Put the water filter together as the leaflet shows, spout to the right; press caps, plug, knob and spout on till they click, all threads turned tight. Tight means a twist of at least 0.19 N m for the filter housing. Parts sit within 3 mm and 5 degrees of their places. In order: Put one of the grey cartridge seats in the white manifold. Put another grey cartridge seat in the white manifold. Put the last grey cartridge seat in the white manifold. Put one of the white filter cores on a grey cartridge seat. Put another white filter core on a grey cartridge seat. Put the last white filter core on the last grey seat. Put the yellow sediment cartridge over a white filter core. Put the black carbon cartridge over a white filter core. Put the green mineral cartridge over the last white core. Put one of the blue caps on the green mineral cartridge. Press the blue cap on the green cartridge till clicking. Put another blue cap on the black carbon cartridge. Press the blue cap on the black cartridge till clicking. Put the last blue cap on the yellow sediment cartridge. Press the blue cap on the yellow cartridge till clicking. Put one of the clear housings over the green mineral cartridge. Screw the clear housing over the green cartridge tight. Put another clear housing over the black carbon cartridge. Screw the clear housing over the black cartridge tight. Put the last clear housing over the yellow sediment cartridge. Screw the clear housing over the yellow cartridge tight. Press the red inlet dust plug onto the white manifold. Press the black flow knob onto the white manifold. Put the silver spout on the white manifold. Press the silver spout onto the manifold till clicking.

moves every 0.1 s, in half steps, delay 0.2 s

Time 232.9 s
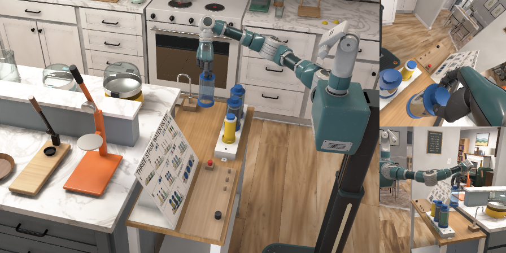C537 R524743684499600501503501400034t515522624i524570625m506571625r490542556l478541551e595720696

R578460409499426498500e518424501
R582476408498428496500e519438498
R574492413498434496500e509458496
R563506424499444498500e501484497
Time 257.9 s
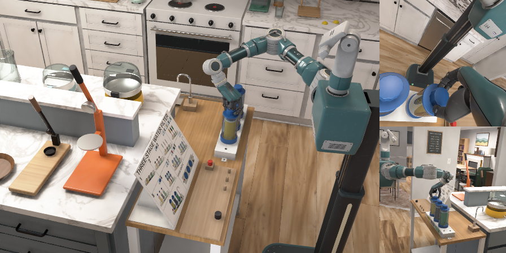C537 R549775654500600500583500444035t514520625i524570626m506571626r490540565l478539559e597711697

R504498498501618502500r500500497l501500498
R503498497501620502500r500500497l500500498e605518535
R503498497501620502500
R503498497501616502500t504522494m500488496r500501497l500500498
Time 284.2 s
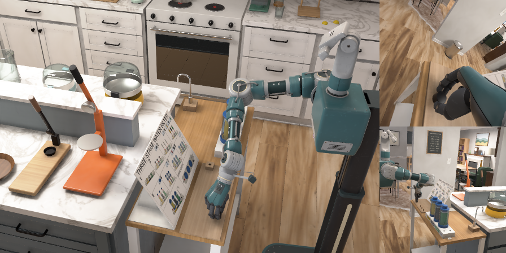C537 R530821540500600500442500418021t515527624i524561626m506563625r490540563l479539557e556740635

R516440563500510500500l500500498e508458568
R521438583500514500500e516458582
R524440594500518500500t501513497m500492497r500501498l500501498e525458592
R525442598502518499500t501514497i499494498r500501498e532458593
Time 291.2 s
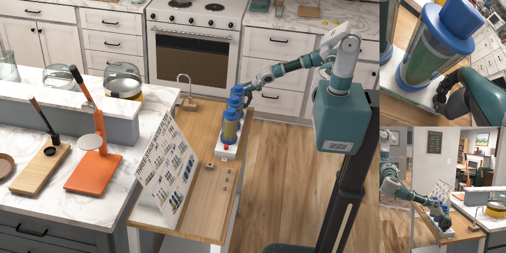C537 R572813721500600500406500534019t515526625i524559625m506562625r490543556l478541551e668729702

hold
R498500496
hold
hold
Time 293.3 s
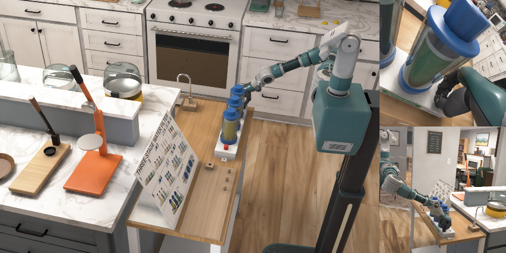C537 R571813720499600499405500533000t522541621i524551622m506557623r490543556l478542551e666726703

Rt499526485i496481492m499483491
Rm499482490
Rt502521488i493480491m498481490
R503498497500500500500i496478490 B500500500
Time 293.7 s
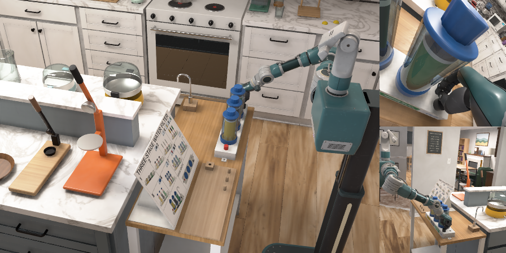C537 R570813721499600499406499533000t517551618i524554625m506554624r490543556l478542551e666726703

hold
Rt504521487i494479490m499481489
Rt504522486i495478490
R509500496m499481489
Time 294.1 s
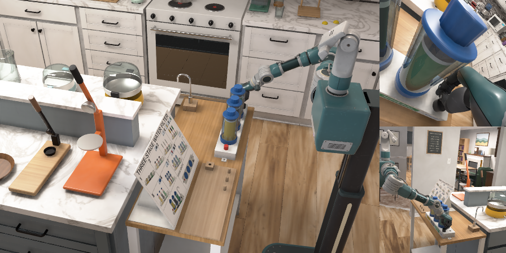C537 R569813721498600499405499532000t516551619i523553625m505552624r490543556l478542551e666726703

R510500498t504521487i494480490m499482489r500501500
R517502499501502497500t502508495i497492495m500493494r500499502l500500501
R522502501t499484503i501510500m501511499r500498507l500499503
R520502502t498468505i501522501m500522501r500498508l500498505
Rt497466506m500522501
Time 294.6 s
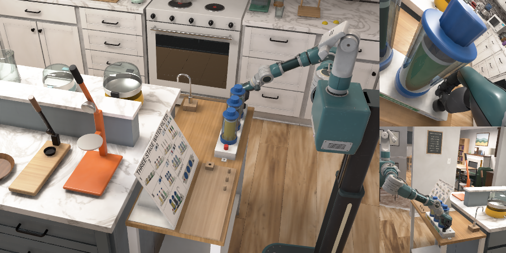C537 R570813721498600499405499532000t516551619i524552625m506552625r490543557l478542551e666726703

Rt497463507i500515501r500500504
R511512500500502496500t498468504i499506500m500505500l500500502
R511504500t498470503
R506486499t500484502i499500499m500499500
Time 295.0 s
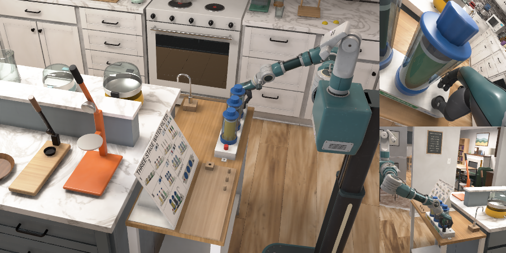C537 R571811721498600500406498533027t516533621i525574626m506575625r490541565l478540556e667725703

R501456497t501505501l501500502
R502444495t501512500
R502440495
R501442497t500505500
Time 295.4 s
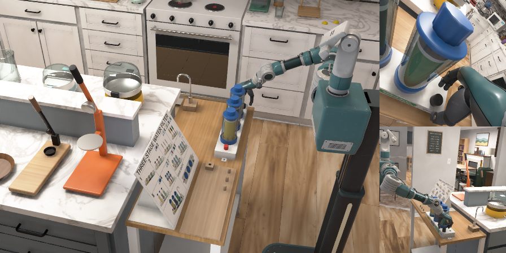C537 R572809722500600500406500534053t515508625i524575626m506576625r490541566l478540558e669725702

R500442500e517504493
R500442500e517506493
R499440498
R490442498500502500500
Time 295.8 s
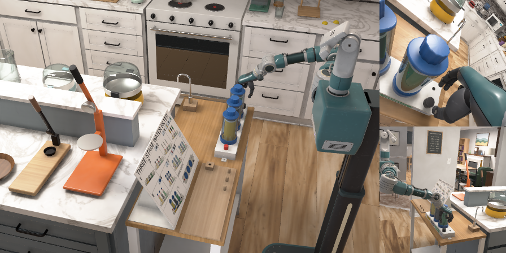C537 R572797722500600500406500533043t515518625i524575625m506576625r490541566l479540559e673725701

R462446503500512500500
R432452510500524500500
R404460515500532500500
R393466516500538500500
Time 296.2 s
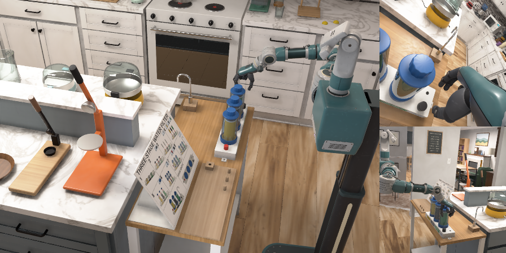C537 R570786722500600500407500536043t515518625i524575625m506576625r490541566l479540559e673725701

R389468516501540502500
R390468517503542501500
R392468517503540501500
R392468517500540500500e368484498
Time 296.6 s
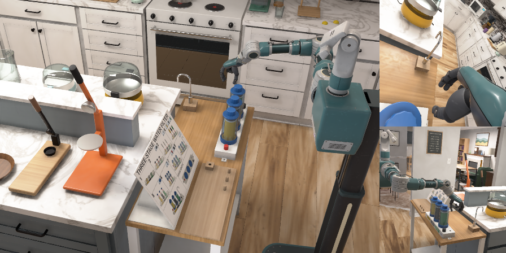C537 R550778726500600499419500558043t515518625i524575625m506576625r490541566l479540559e652723707

R392468517500542500500e366480488
R392466517503544501500e363480477
R393468516503540501500e360480465
R396470517503536501500
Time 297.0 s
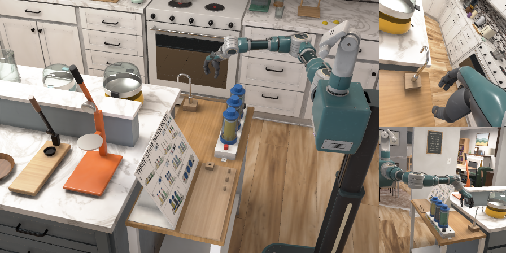C537 R527772730500600499438501579043t515518625i524575625m506576625r490541566l479540559e626720707

R411484515503532501500
R434504509503526501500
R467520504
R492524501
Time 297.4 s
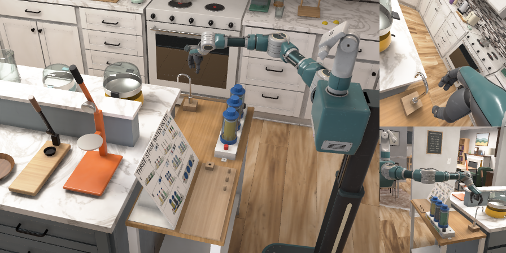C537 R506767734499600499460500592043t515518625i524575625m506576625r490541566l479540559e600717699

R504516500
R504504500500500500500
R501498497
hold
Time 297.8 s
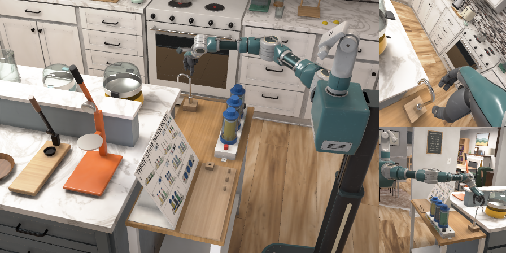C537 R502771735499600500466500594043t515518625i524575625m506576625r490541566l479540559e593719695

hold
hold
hold
R507496497
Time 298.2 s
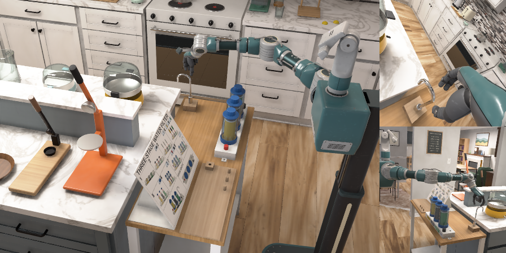C537 R501771735499600500466500594043t515518625i524575625m506576625r490541566l479540559e593719695

hold
hold
hold
R501512497500500496500
R501528497500498491500
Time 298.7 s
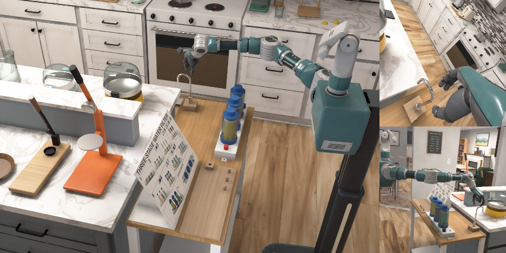C537 R502771735499600500466500594043t515518625i524575625m506576625r490541566l479540559e594719695

R503546497
R503552497
R505554496
R503546497
